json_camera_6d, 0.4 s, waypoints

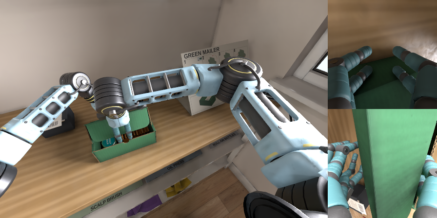R -163 47 511, -19 34 92, 34 90 -27, 112, tips 18 -66 131, 19 66 131, -19 67 131, -19 -66 131. L -209 16 624, 36 47 81, 86 -51 -9, 31, tips 19 23 131, 19 -24 131, -19 -25 131, -19 26 131. Base. Camera 516, 0 -71 -70
{"right": {"position": [-0.163, 0.047, 0.511], "rotation": [0.922, -0.260, 0.286, 0.337, 0.903, -0.266], "gripper": 0.112, "thumb": [0.018, -0.066, 0.131], "index": [0.019, 0.066, 0.131], "middle": [-0.019, 0.067, 0.131], "ring": [-0.019, -0.066, 0.131]}, "left": {"position": [-0.209, 0.016, 0.624], "rotation": [-0.372, -0.723, 0.583, 0.856, -0.510, -0.087], "gripper": 0.031, "thumb": [0.019, 0.023, 0.131], "index": [0.019, -0.024, 0.131], "middle": [-0.019, -0.025, 0.131], "ring": [-0.019, 0.026, 0.131]}, "base": [0.000, 0.000, 0.000]}

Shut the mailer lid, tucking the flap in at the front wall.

{"right": {"position": [-0.165, 0.057, 0.525], "rotation": [0.924, -0.270, 0.273, 0.332, 0.918, -0.218], "gripper": 0.112, "thumb": [0.018, -0.066, 0.131], "index": [0.019, 0.065, 0.132], "middle": [-0.019, 0.064, 0.132], "ring": [-0.019, -0.066, 0.131]}, "left": {"position": [-0.269, 0.004, 0.555], "rotation": [-0.383, -0.717, 0.582, 0.870, -0.492, -0.035], "gripper": 0.016, "thumb": [0.019, 0.015, 0.131], "index": [0.019, -0.016, 0.131], "middle": [-0.019, -0.017, 0.131], "ring": [-0.019, 0.019, 0.131]}, "base": [0.000, 0.000, 0.000]}
